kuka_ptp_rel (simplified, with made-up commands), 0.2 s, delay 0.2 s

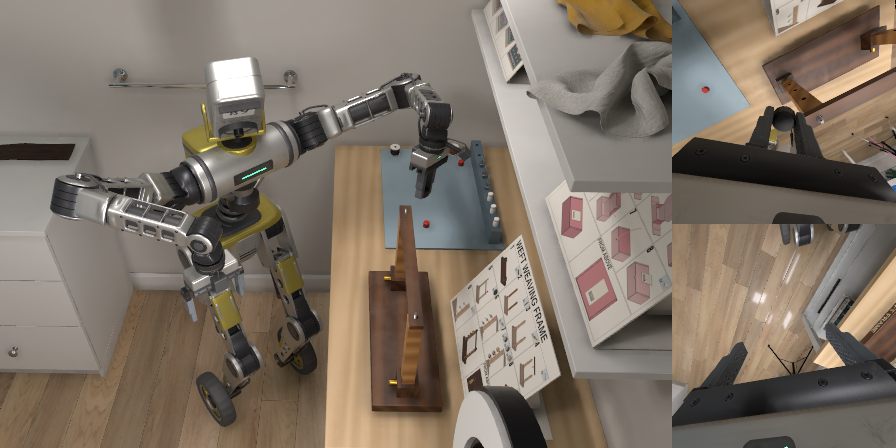R joints -24 129 35 113 -55 81 -140, 376 -275 288, 0 0 -100, 0 100 0, 110. L joints 129 67 -104 99 -65 99 48, 413 318 332, 8 -18 -98, 23 -95 20, 29. Torso joints 404. Base. Camera 1310 -662 1437, -58 45 -68, 61 79 0

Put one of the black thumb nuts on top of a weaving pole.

R: PTP_REL {A1 -0.05, A2 0.08, A3 0.03, A4 -0.04, A5 0.03, A6 -0.02, A7 0.01}
L: PTP_REL {A1 -0.02, A2 -5.80, A3 -0.07, A4 -2.42, A5 0.71, A6 1.79, A7 4.69}
L: GRIP(18.8)
